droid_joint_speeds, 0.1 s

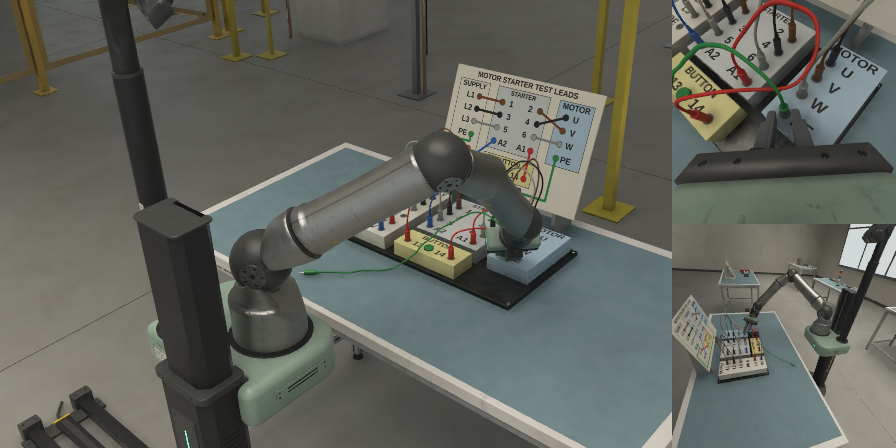R joints 58 54 40 100 28 26 -104, 614 -145 915, 49 50 -72, 71 -71 0, 20. Torso joints 565. Base. Camera -710 -1002 1888, 60 63 -49, 70 -71 -7

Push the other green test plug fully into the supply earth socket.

[0.22, -0.41, -0.01, 0.19, 0.01, 0.21, 0.14, 0.82, 0.000, 0.000, 0.000, 0.00]
